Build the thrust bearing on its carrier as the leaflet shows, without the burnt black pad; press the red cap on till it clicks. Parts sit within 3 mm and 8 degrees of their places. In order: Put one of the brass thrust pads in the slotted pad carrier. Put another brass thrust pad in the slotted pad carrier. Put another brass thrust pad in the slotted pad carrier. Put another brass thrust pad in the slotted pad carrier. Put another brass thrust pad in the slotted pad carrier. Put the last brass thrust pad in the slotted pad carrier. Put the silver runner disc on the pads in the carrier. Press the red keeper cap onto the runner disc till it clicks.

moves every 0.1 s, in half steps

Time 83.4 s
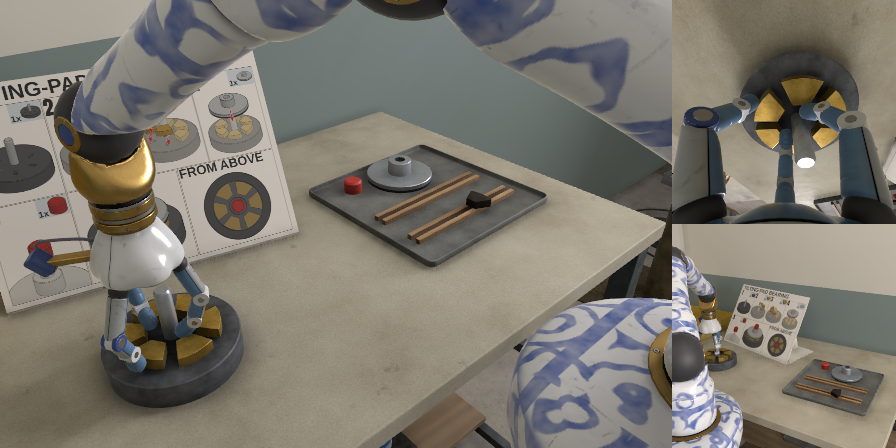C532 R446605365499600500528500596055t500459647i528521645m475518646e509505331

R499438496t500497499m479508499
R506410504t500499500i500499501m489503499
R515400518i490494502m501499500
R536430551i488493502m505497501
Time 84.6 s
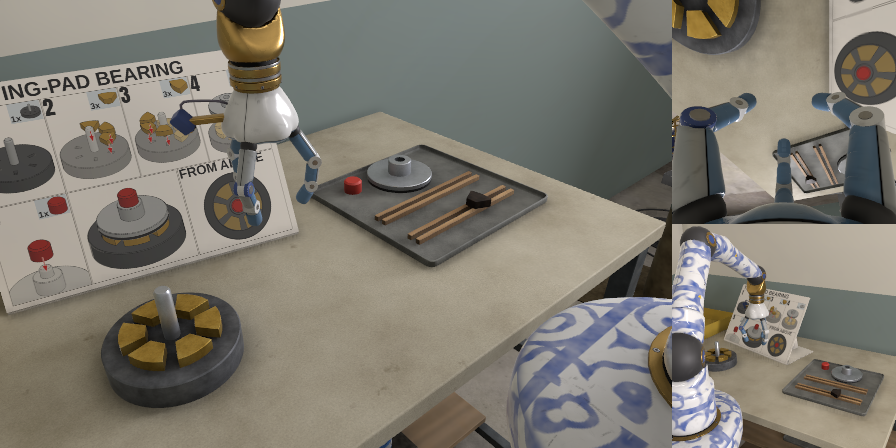C532 R477587410500600500528500596072t500456647i538522646m462522647e524491351

R572504607502500499500
R572504607
R572506607
R572506607503500501500
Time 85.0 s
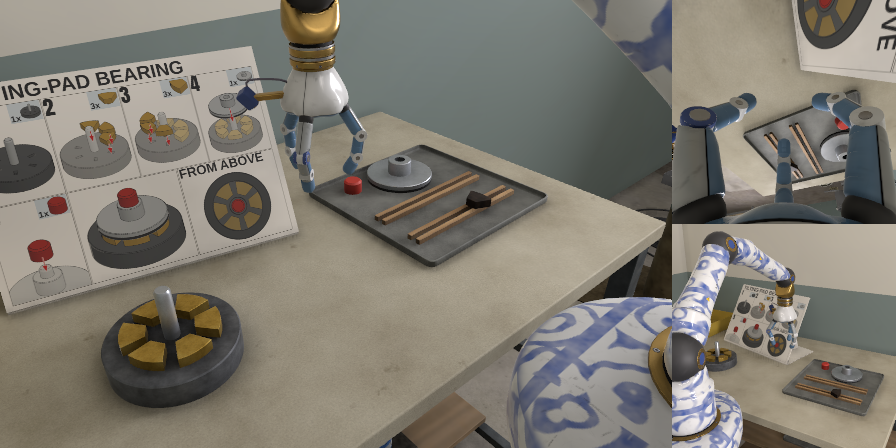C532 R492588433500600500528500596072t500456647i538522646m462522647e528495365

R571506605
R571506605
R572506607
R572508607
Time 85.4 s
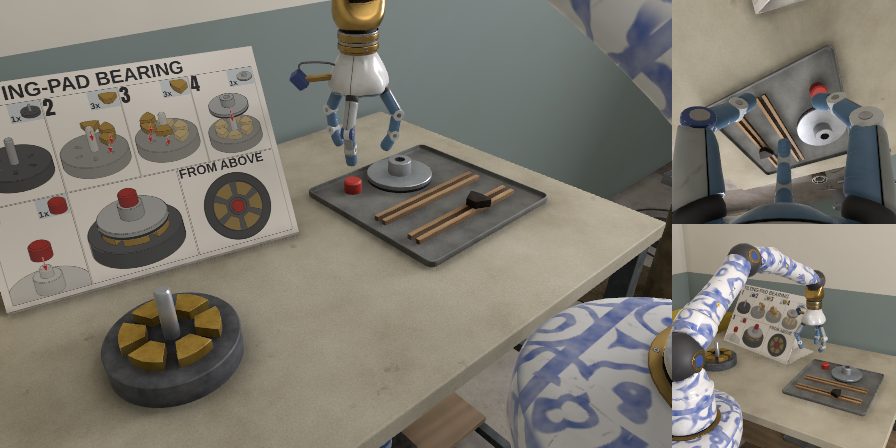C532 R508589455500600501528499596072t500456647i538522646m462522647e535504381

R572510607503500501500
R568522602
R560536592
R539544561
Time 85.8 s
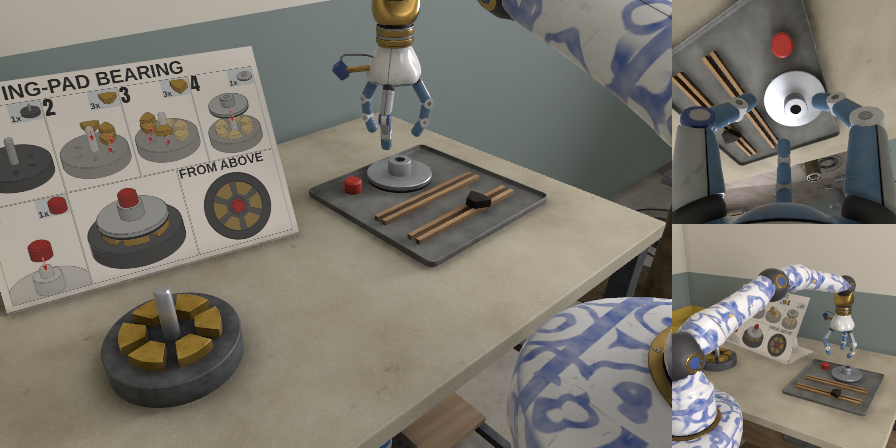C532 R523594477500600501528499596072t500456647i538522646m462522647e545522398

R520544529
R506530511
R501516504
hold
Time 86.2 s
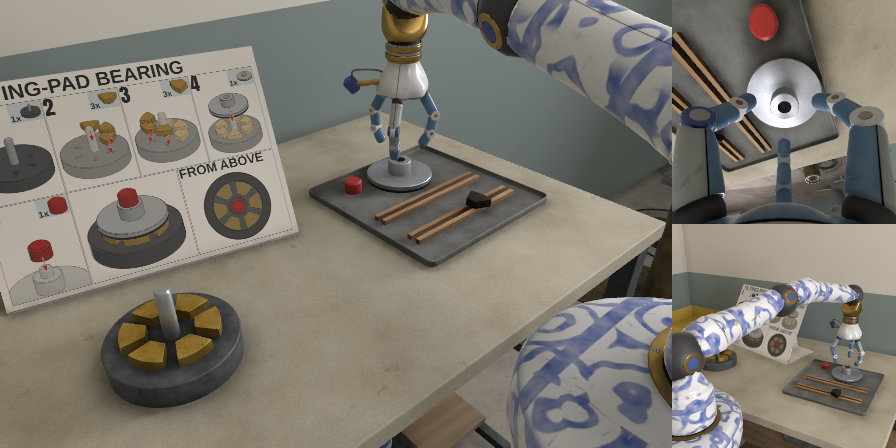C532 R526601481499600501528499596072t500456647i538522646m462522647e548530402

R497500499
hold
R500500500
R500502500t500503500i498499500m502499500
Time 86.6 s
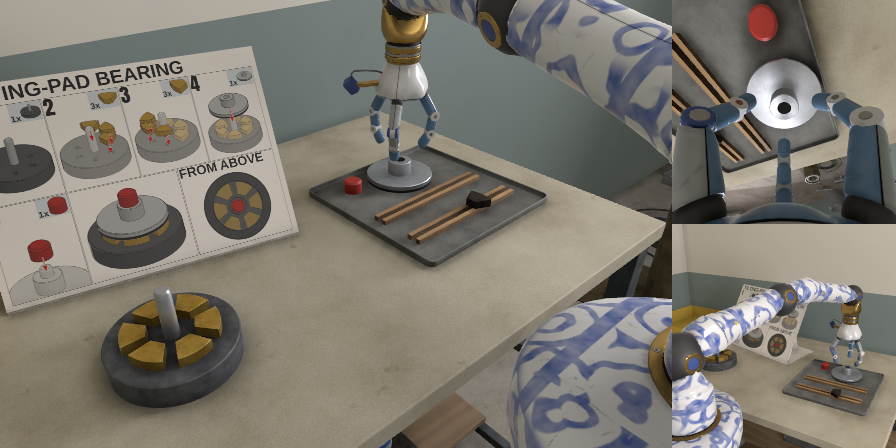C532 R525601481499600502528498596072t500457647i538522646m462522647e548530401

R501514502t500505500i496498500m504497500
R501528502502500499500t500505500i496498500m504497500
R501540502t500505500i496498500m504498500
R501542502t500501500i499500500m501500500
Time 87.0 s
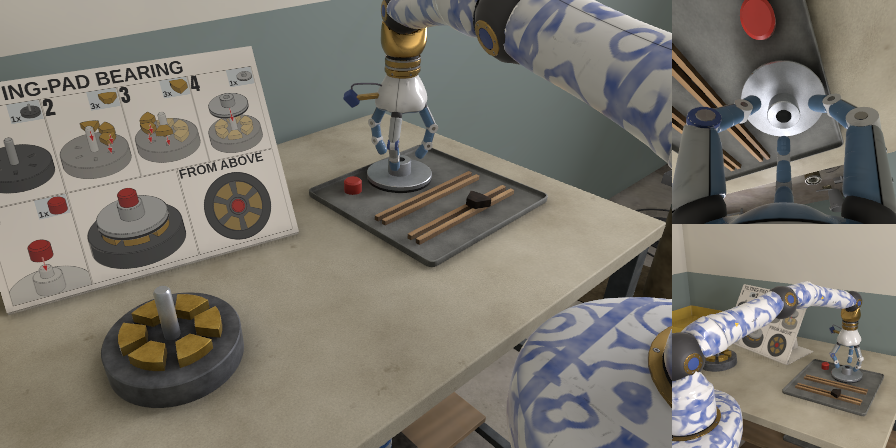C532 R526608481500600502528498596061t500463647i534520646m466519647e547532402

R499534503501500502500t500505499i494497499m506497499
R501520502t500501500i498499500m502499500
R500508500t500505499i495497499m505497499
Rt500499500i500500501m500500501
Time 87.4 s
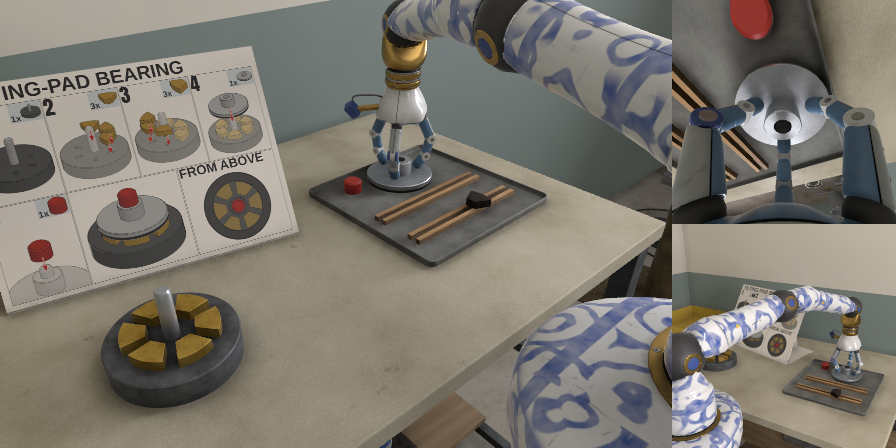C532 R525612481499600503528498596053t500466646i530518646m470517646e548534402

hold
Rm499501500
Rt500502500i498498500m503498500
Rt500504501i495497500m505497500
Rt500504500
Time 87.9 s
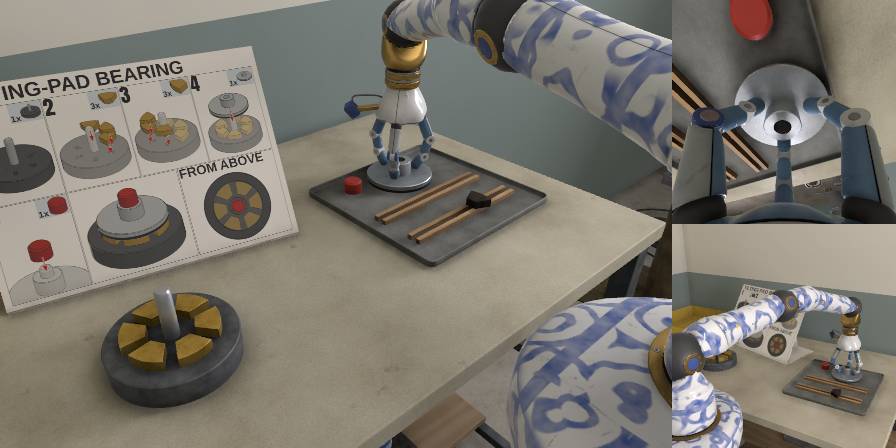C532 R525611481499600503528498596049t500467647i528516647m472516647e548534402

Rt500505500i495497500m505497500
Rt500506500i495497500m505497500
Ri495497500m505497500
Rt500501500i495497500m500500499
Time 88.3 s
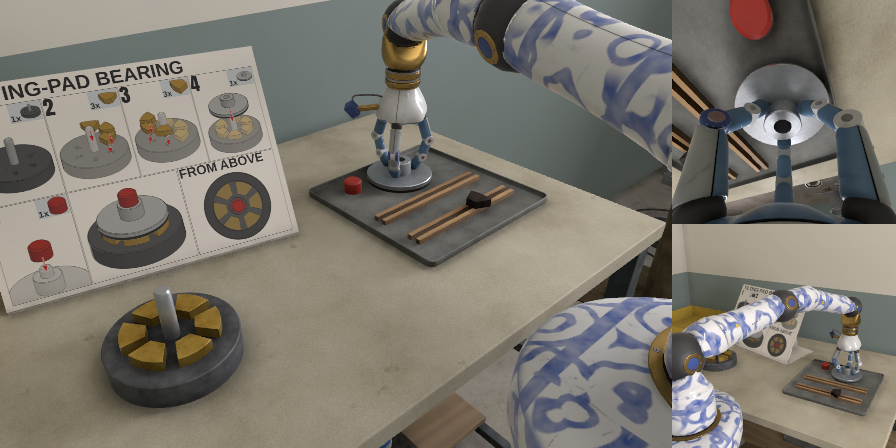C532 R526611481499600503528498596039t500472647i523513647m475514648e548534402

Ri495497500m500500499
Rt500508497i492496496m510494496
Rt500520492i479488488m526485488
Rt500526488i471483481m533481481
Ri472484482
Rt500526487i470483480m533480479
Rt500529485i467481476m536478475
Rt500531482i464480472m539477471
Rt500533481i463479470m540476469
hold
Rt500532482i463479471
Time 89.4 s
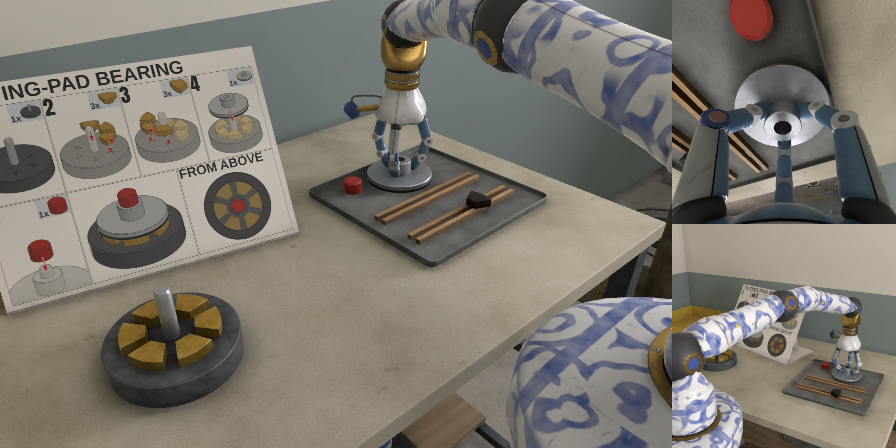C532 R525612481499600503528498596034t500475646i520512646m476514646e547534402

R502496499
hold
hold
R500490500
R500480500
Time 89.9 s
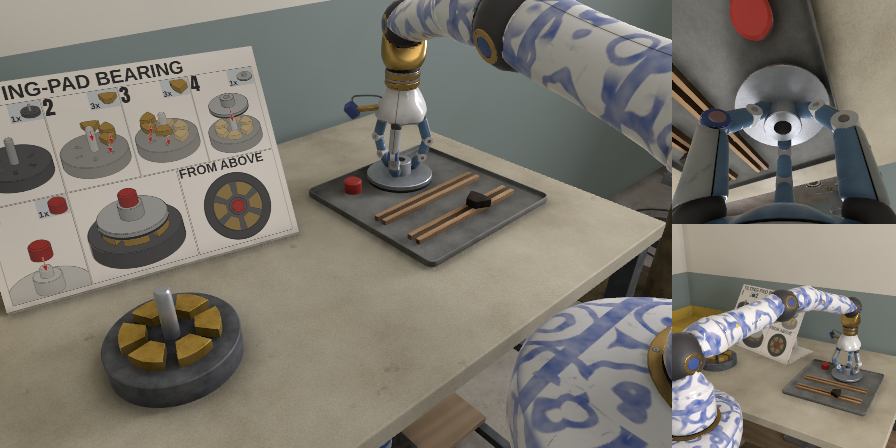C532 R525612481499600502528498596034t500475646i520511646m477514646e547534402

R500460500
R499438498
R493416485500496500500
R482398470500492500500
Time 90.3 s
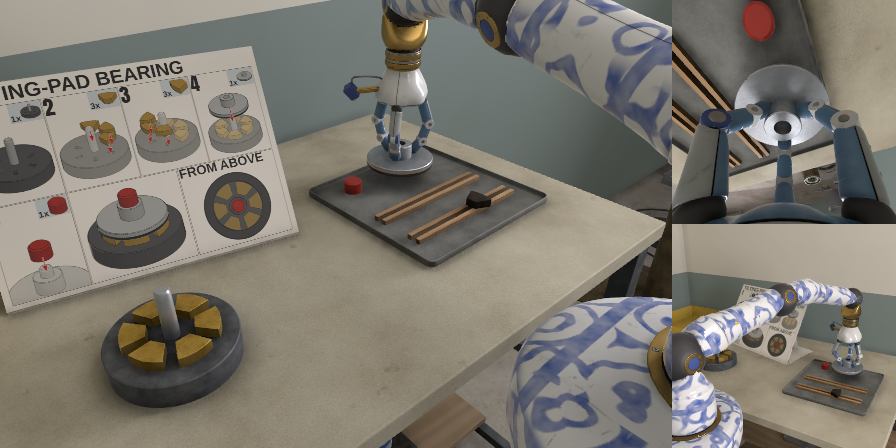C532 R525601480499600503527498596034t500475646i520511646m477514646e547528401

R463410445500486500500e464412449
R449440424500482500500m540474469e453412436
R441466412499478498500e458420432
R440478408499478498500e465432434
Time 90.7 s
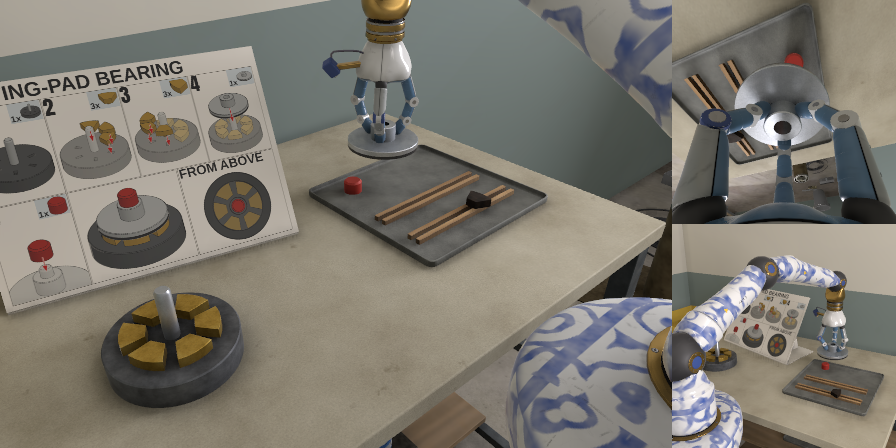C532 R515589466498600503514497599034t500475646i519511646m476514646e539509388

R439484407498478501500
R437486407498478501500
R438486409497478499500
R440486408497478499500
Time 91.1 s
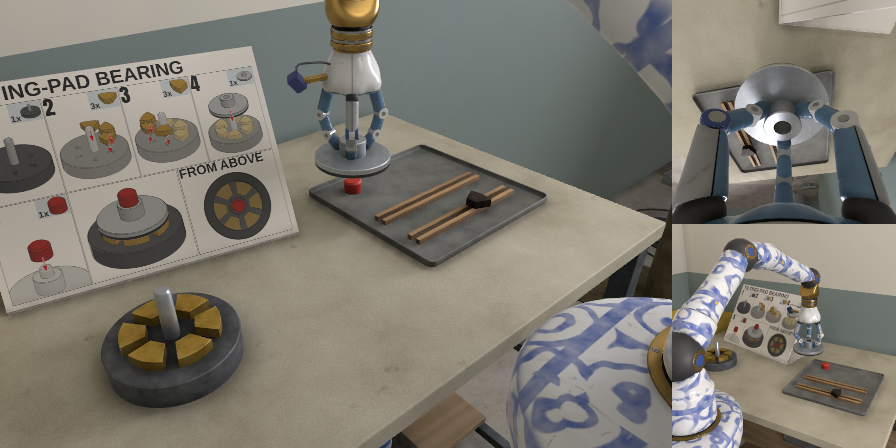C532 R501587447498600502498498600034t500475646i519511646m476514646e533498375

R440486408498478501500
R440484408500476500500
R438484409500476500500
R438484409497478499500
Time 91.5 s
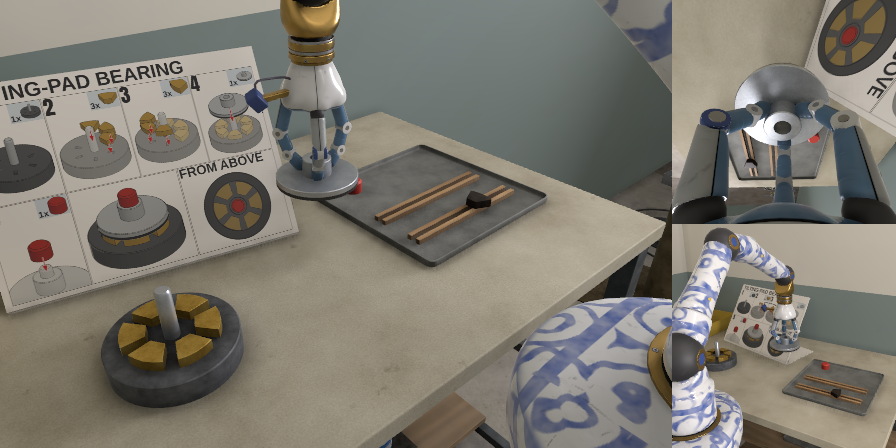C532 R487586427498600502481497598034t500475646i519511646m476514646e530492363

R440486410497478499500
R440486410498478501500
R440484410500478500500
R438484409500478500500
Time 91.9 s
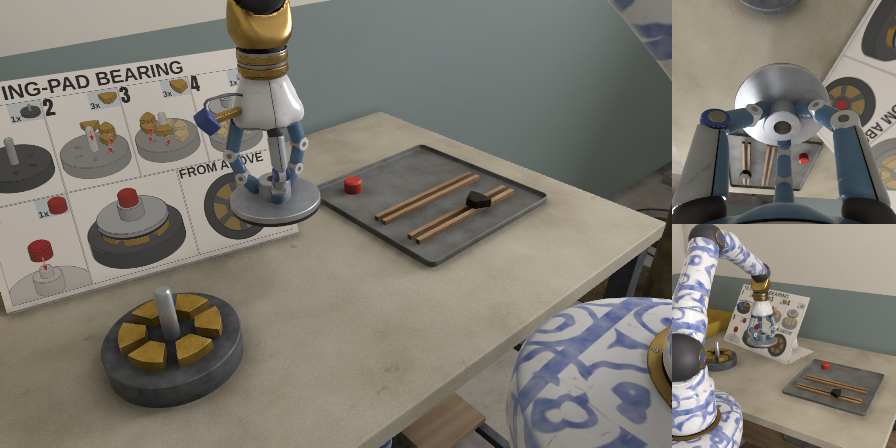C532 R474584408498600501465498594034t500475646i519511646m476514646e528489354

R438486409498478501500i463480470m540474469e480500458
R440486410498478501500
R440488410500478500500
R440490410500478500500
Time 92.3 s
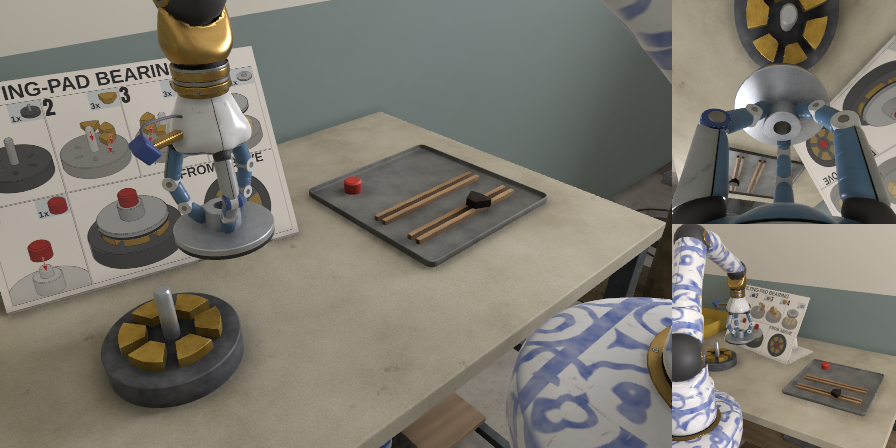C532 R460583389498600501450498586034t500475646i519512646m476514647e524489345

R441490412498484501500
R445492419498488501500
R459500440
R476510461
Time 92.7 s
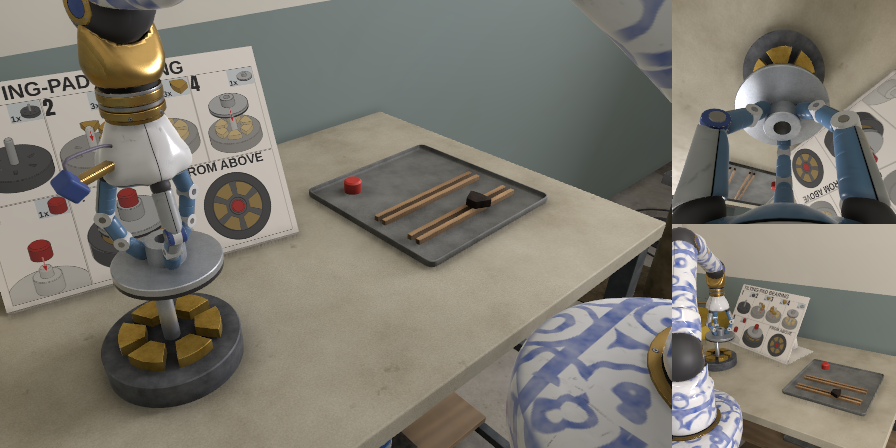C532 R449583372498600500442499581034t500475646i519512646m476514647e519492339

R490508484
R499502496
hold
R503494501
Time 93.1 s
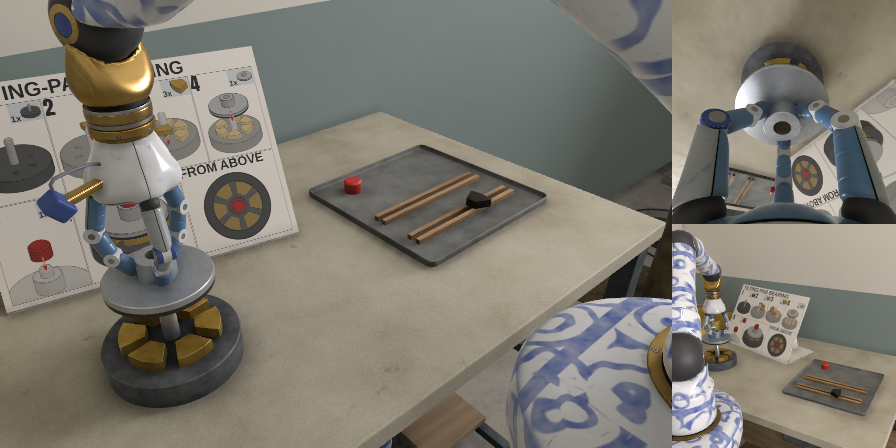C532 R447585370498600500442499581034t500475646i519512646m476514647e518494338

hold
hold
R500498500501500497500
R500502500503500495500
R499504498503500497500t499532482i464480471m540475469
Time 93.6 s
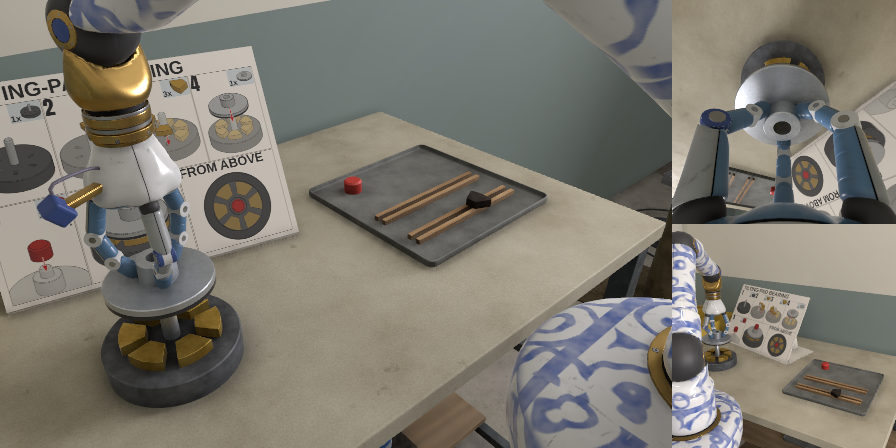C532 R447587370499600500442499581034t500475646i519512646m476514647e517495338

R502504499
R502506499
R500508500
R502510499
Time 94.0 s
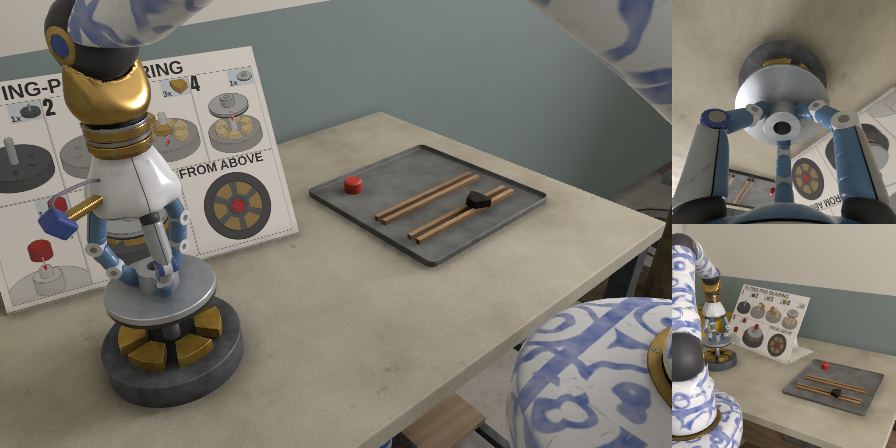C532 R447590370500600501442499581034t500475646i519512646m476514647e516496338

R503512501
R503516501t499532482i464480472m541475468
R503520501
R503522501
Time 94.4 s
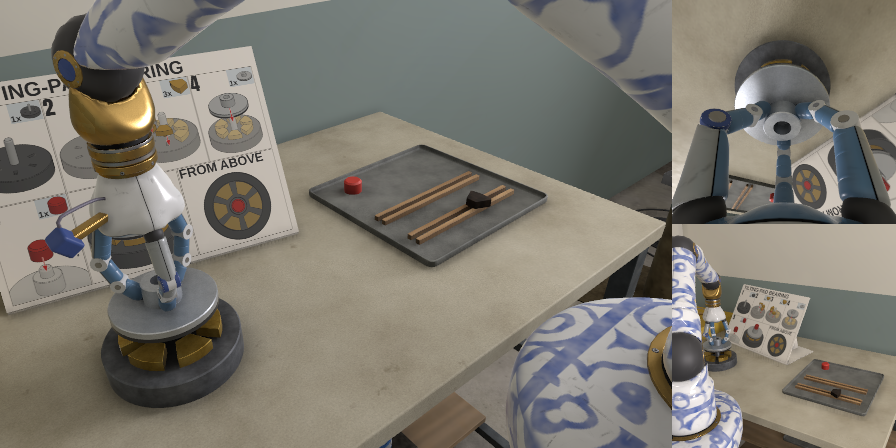C532 R447595370499600501442499581034t500475646i519512646m476514647e514498338

R503522501
R503518501
R503512501
R503508501
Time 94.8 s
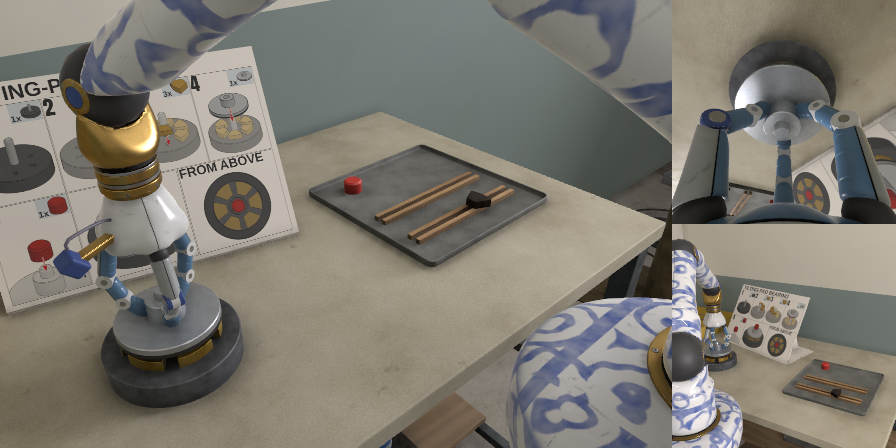C532 R447600370500600501442499581034t500474646i519512646m476514646e513500339

R503504501
hold
R503496501
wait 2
R503502501t499517493i480489489m524485488
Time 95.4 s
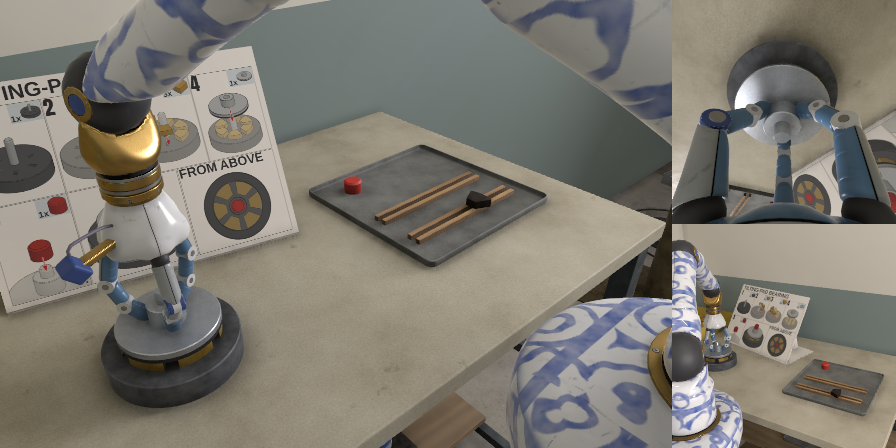C532 R447601370499600501442499581034t500474646i519512646m476514646e513501339

Rt500499500i499500500m501500500
Ri501500500m499500500
Rt500499500i501501500m499501500
Rt500499500m499501500
Rt500498500i501501500m498501500
